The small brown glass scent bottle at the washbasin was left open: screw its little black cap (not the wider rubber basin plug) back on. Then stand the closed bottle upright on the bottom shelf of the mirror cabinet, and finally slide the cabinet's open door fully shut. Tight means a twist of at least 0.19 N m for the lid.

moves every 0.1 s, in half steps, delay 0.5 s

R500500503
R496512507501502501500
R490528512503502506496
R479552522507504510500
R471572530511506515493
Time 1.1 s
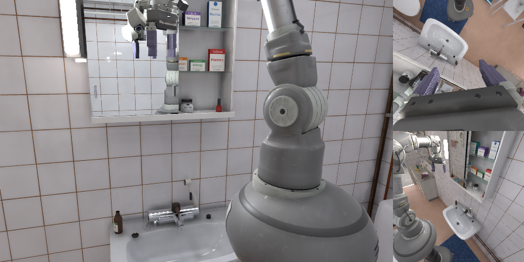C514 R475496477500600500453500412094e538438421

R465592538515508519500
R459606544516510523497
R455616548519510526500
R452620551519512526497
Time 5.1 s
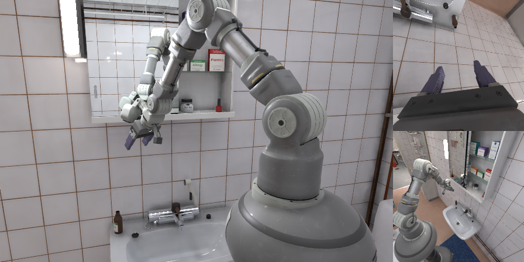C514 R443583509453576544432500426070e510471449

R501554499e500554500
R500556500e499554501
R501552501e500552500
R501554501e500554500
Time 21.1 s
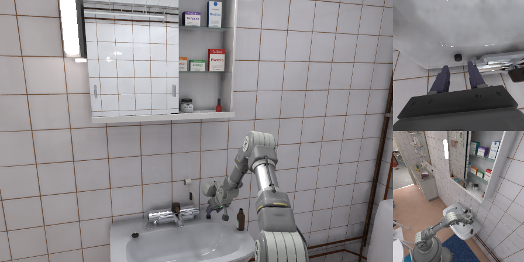C514 R524682563474577558409500459043e558571480

R483552540501500501500
R486540532
R491524520
hold
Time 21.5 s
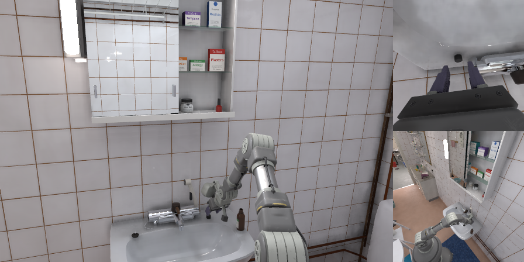C514 R523686566474577558409500459043e557575483

hold
R501502501500500500462
hold
hold
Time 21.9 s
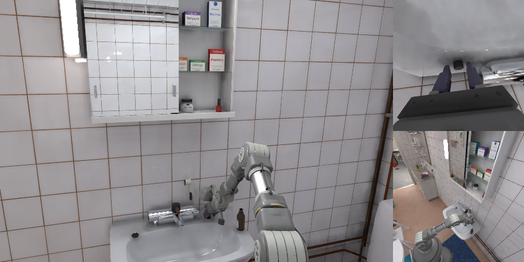C514 R520694572473577558409500459037e556584487

hold
hold
hold
hold
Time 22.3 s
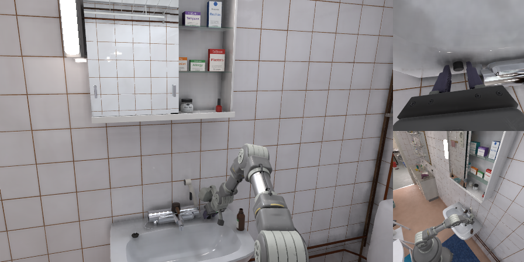C514 R520694572473577559409500459037e555585487

hold
R499502501
hold
hold
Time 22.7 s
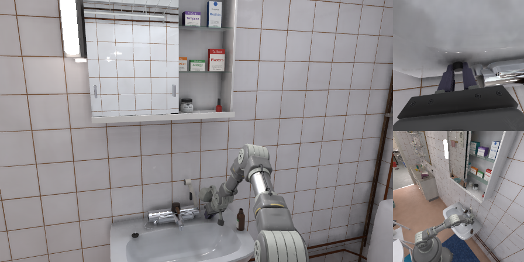C514 R520694572473577559409500459022e556585487

hold
R503484492
R508466482
R515440472
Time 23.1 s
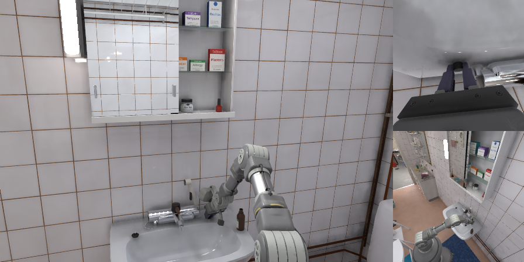C514 R520694572473576559409500459022e555585487

R521424464500502500500
R538414459500510500500
R558410451500518500500
R581416449499530499500
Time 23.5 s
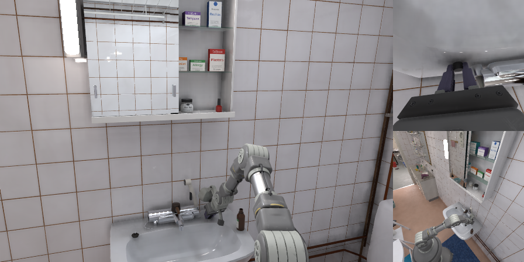C514 R521692571473576559409500459022e556583486

R599426448500538497500
R606434450500544497500
R609438453502546496500
R603450455500542497500
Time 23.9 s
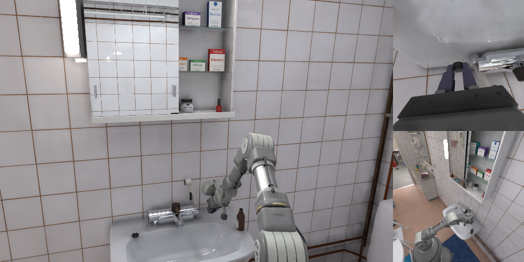C514 R526679564476576560407500462022e557569479

R592466461500534497500
R573492467
R555510476500510497500
R533516486499504499500
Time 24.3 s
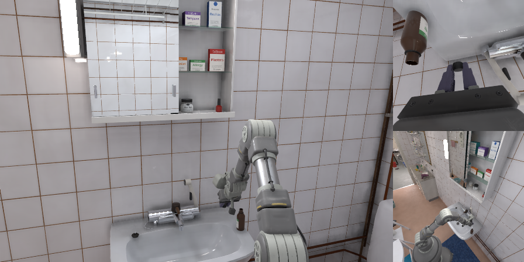C514 R543667555490576564401501484022e554555467

hold
hold
hold
hold
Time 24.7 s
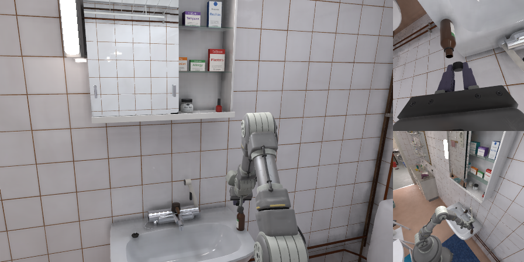C514 R556663549501576565400502499022e553550462

R500504500
R500506500
R501510501
R500510503
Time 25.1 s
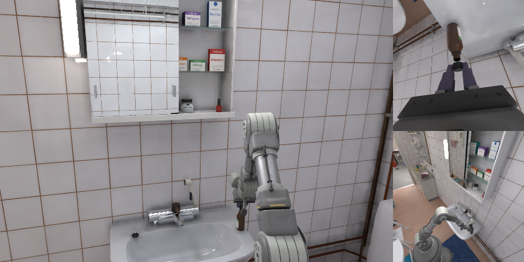C514 R558665548501576565400502500022e554551462

R500512503
R499510501
R500510500501500499500
R501510501
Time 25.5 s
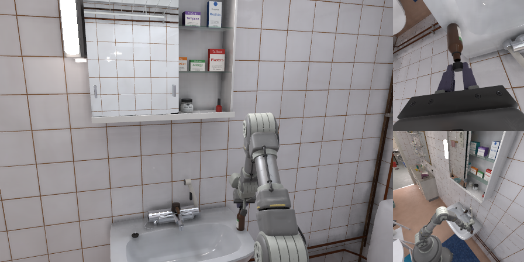C514 R558666548501576565400502500022e554551463

R501512501
R500500500
hold
hold
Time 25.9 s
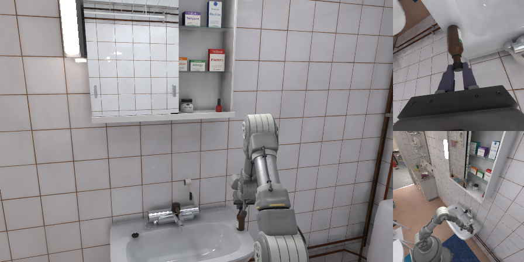C514 R558667548501576565400502500022e553552464

R500498500
hold
hold
hold
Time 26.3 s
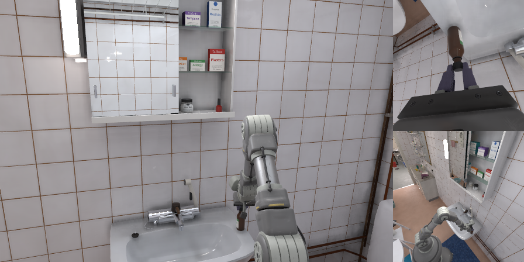C514 R558668548502576565400503500022e553553465

R500498500
R500494500
hold
R499496499
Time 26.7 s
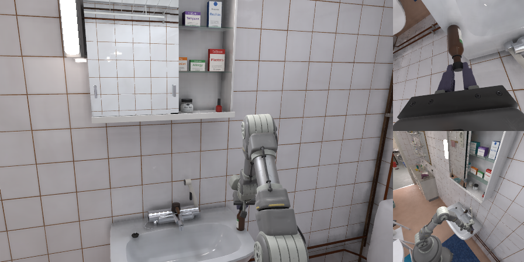C514 R558667548502576565400503500022e553552464

R500502500
R500506500
R501508501
R499510501
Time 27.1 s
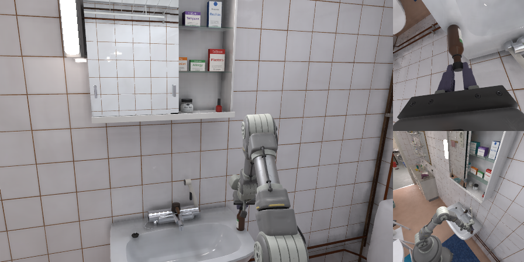C514 R558667548502576565400503500022e553552464

R499510501
R500512500
R501512501
R501510501
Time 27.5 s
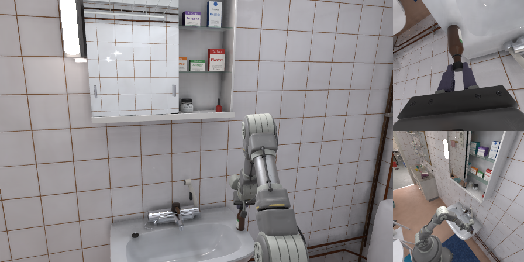C514 R558667548502576565400503500022e553552464

R501510501
R500510500
R500500500
hold
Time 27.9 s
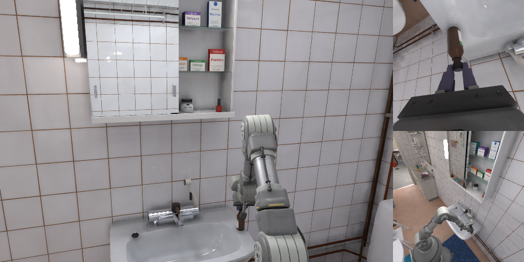C514 R558669548502576565400503500022e552553465

hold
hold
hold
hold
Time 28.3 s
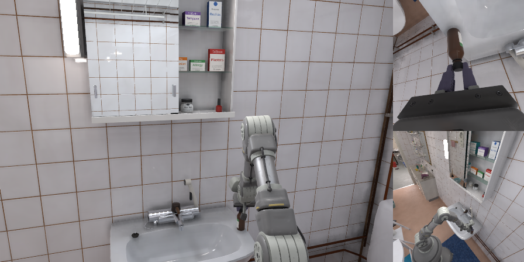C514 R558670548502575566400502500022e553554466

R499500501500500500514
R499500501500500500511
hold
R501500501
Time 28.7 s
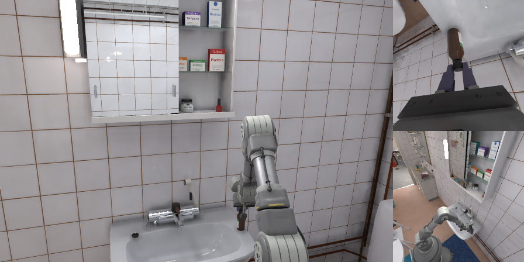C514 R558670548502576566400503500022e552553466

hold
hold
R500500500496500501500
R499498499476500503500
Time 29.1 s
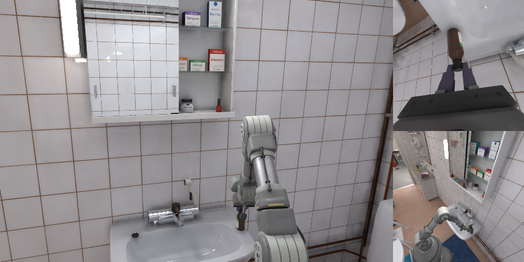C514 R558670548502575566400503500024e552553466

R499492499452500504500
R501486499429494501500
R503482497418484495497
R502482496422464490500
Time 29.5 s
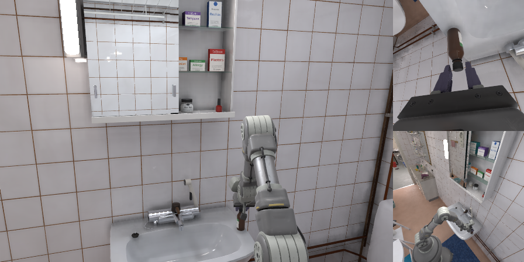C514 R558670548502576566400503500033e552553466

R500486497434440488500
R500492497451412488500
R501498499464388490489
R500500500479378495500
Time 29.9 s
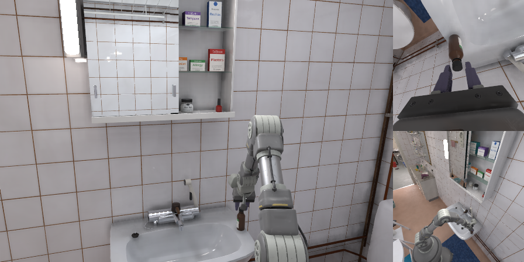C514 R558668547501593537400502496033e561554466

R500502500490376498494
R500502500497378500500
R500504500500380500500
R501504501500380500500
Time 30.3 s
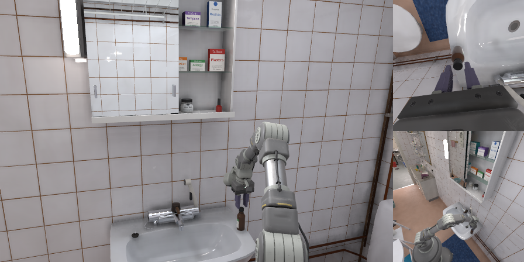C514 R558666547500600504412502453021e568563474

R499502501500380500500
R500502500500380500500
R499502501500380500500
R501502501499382499500
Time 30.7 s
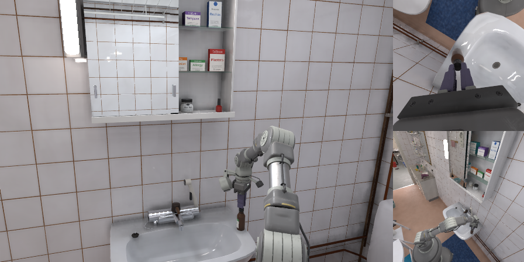C514 R558666547500600500457500409015e572566475

R500502503499384499500
R501504501499400499500e532520502
R500502500499420501500
R500502500499452501500
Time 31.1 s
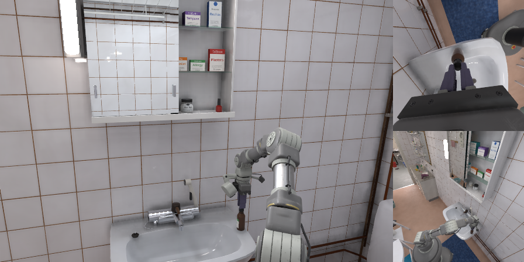C514 R558667547500600501535501406015e579568475

hold
hold
hold
hold
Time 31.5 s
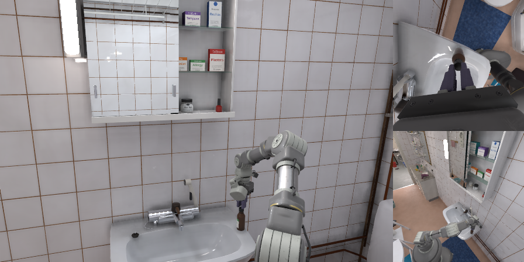C514 R558667547501600500583500444015e584571476

hold
R501508501500500497500
R503516503502500496500
R500520503
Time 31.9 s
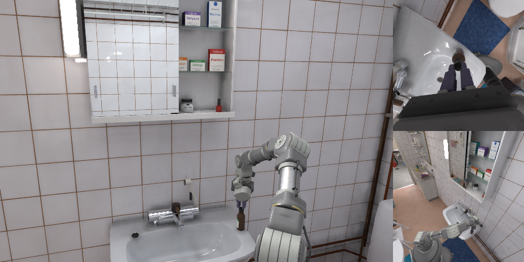C514 R558667547500600500588500453015e585572476

R500520503
R501524501
R501530501500504500500
R501536501500524500500
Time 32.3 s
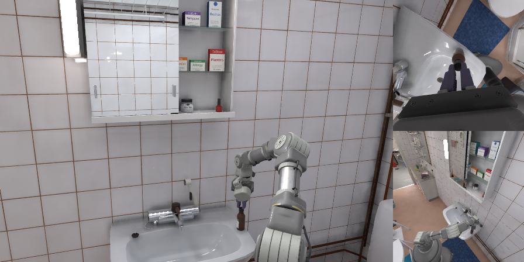C514 R558668547501600500588499452015e585572476

R501538501500548500500
R501540501499582501500
R501540501499608501500
R501542501500626503500
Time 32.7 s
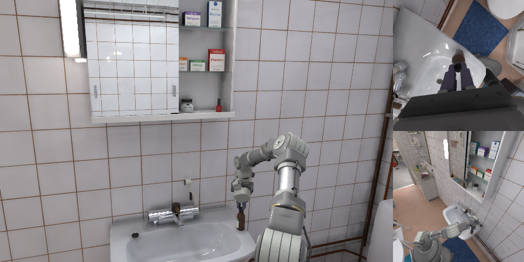C514 R558668547502600502588499452015e584572476

R501542501500632503500
R501542501501634501500
R501542501500634503500
R501542501501634501500
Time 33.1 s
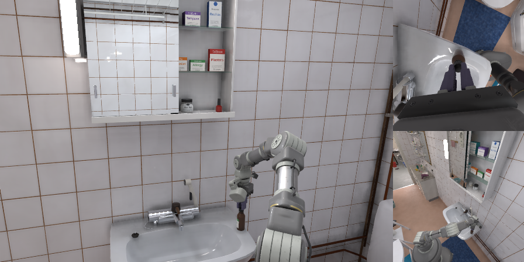C514 R558668547502600502563500423015e581571477

R503542500501634501500
R503542500501634501500
R501542499501632501500
R501542499501632501500
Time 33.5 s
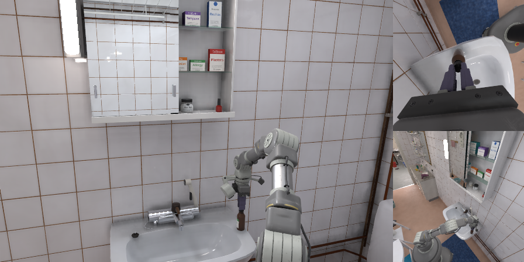C514 R558669547502600501491502400015e574568477

R500542500500632500500
R500542500499634501500
R500542500499634501500
R501540499501634501500
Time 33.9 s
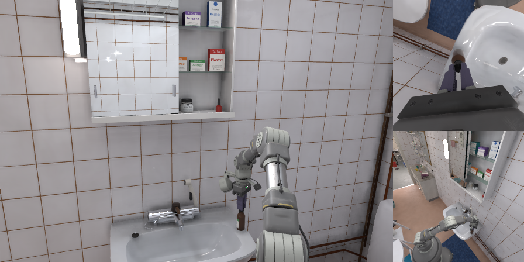C514 R558669547502600502424502435015e567566476

R501540499501632501500
R500540500501632501500
R500542500499632501500
R500540500499634501500
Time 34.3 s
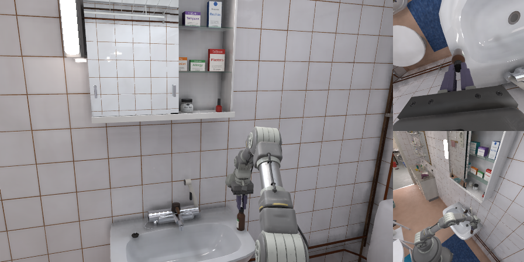C514 R558669547502600501400501507015e560565476

R500540500499626501500
R500540500500590500500
R500540500500548500500
hold
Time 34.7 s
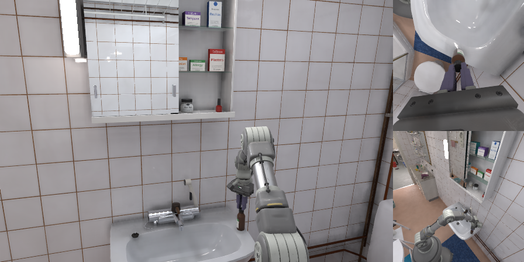C514 R558669547501600502433499575015e552565476

R500540500497504500500
hold
hold
R499542501497516500500
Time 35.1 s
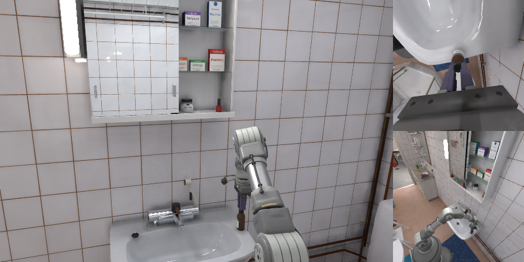C514 R559669547502600502485498599015e547566476

R499546501499534501500
R499546501499566501500
R500546500500594503500
R499546501500612503500
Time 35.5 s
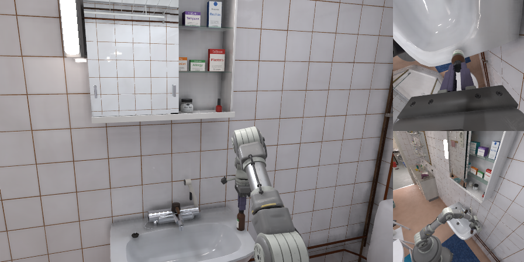C514 R559669547502600502487498599015e547566476

R499546501500612503500
R499546501499582501500
hold
hold
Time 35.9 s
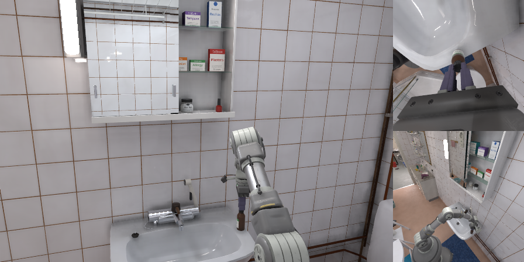C514 R559669547501600502517498598015e544567476

hold
hold
R500548500499508501500
R500550500499516501500
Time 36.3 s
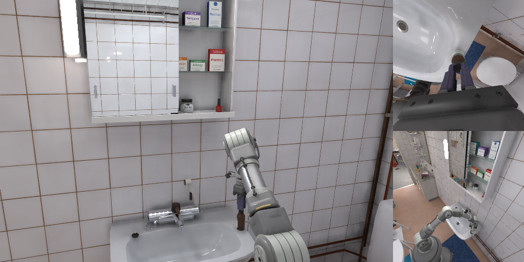C514 R558669547501600503563497577015e539569476

R499550501497538503500
R499550501497558503500
R499550501497574503500
R499550501499574501500
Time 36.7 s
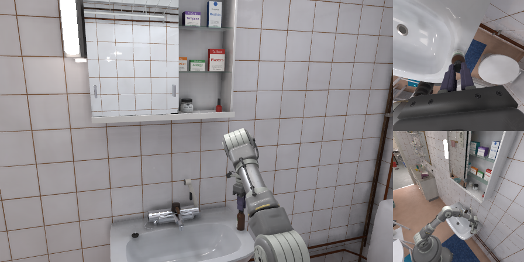C514 R558669547501600503564497577015e539569476

R499550501499554501500
R497550500497530503500
hold
hold
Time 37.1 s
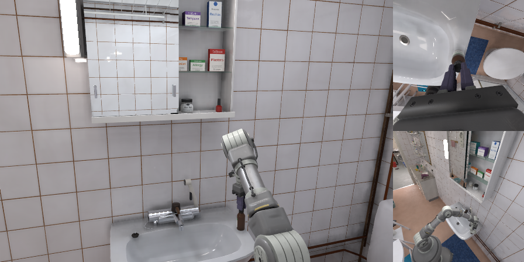C514 R559669547501600503582498557015e537570476

hold
R499522501
R499496501496500501500
R499484501493484501500
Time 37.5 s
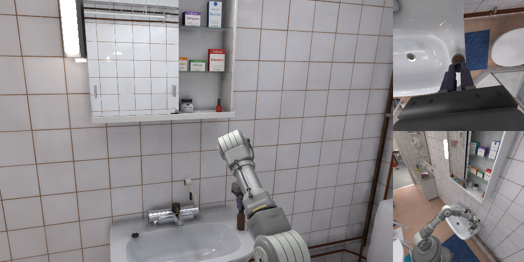C514 R559669547501600503593498537015e535570476

R499478499493462501505
R500478497494434500500
R501488499497412500511
R500494497500398500500e531478493
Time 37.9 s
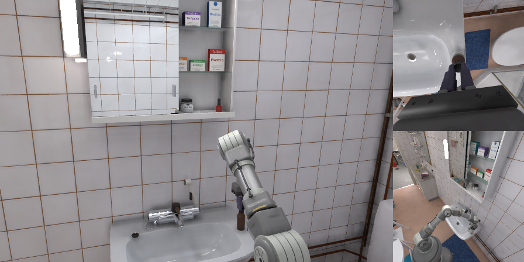C514 R559669547500600502593499536015e535570476

R500496497501394499506
R500496494504394499500
R500498494504394499506
R500498494504394499500
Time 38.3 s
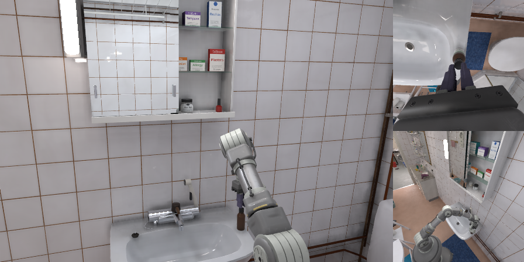C514 R558666547500600499577500564026e538568476

R502498493504392496509
R500500492506386495500
R499500490507378493510
R500500489509374492500
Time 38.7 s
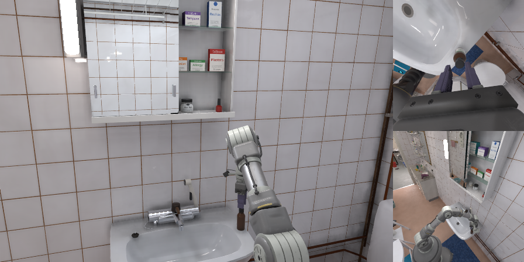C514 R558665546501600501525499597038e543564474

R500500489510372490508
R499500487515378489500e548468475
R500500486516390488500
R499500484517412489500
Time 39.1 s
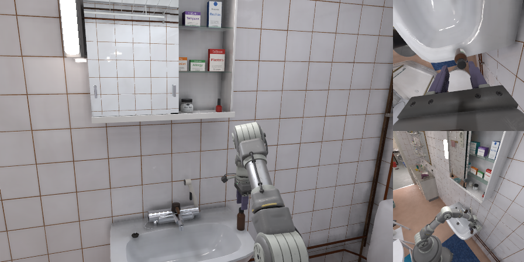C514 R558665545502600504468497595056e546562472

R499500484520434489500
R499504484526458492500
R501504483533474494503
R501510480541484494500
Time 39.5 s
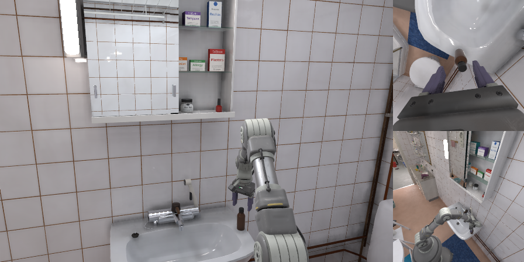C514 R558665542502599514409496541065e555555468

R501512480550488495500
R499516482555490495500
R499516484560494496500
R499518490560496496500
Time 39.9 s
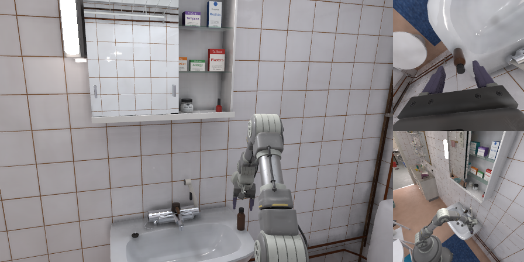C514 R558665540501596529400498510065e558550462

R500518494558498498500
R501520499557500499500
R501524501555500500500
R501528504555500500500
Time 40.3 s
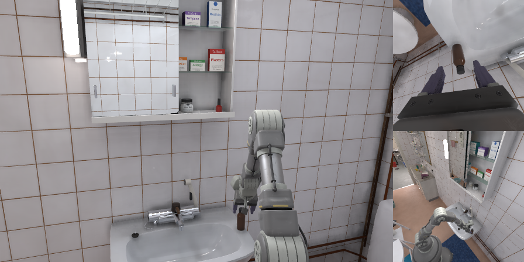C514 R558668536501583556400499503068e556547459

R501530504554500499500
R501530504548500499500
R501524504540500498500
R501516504525500501500
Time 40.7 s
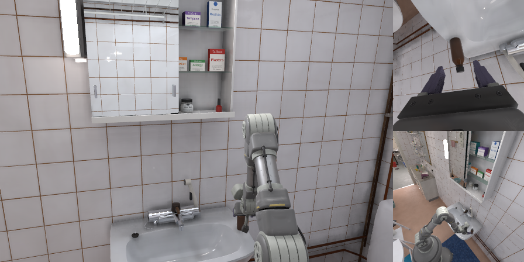C514 R558671535501560580400499502068e553554466

hold
hold
hold
hold
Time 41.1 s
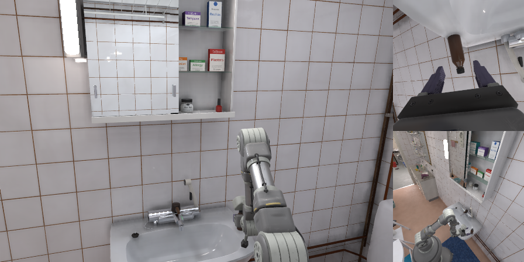C514 R558675536501535594400499501068e551570479

hold
R499508517499500499497
R499516534499500499494
R500524555
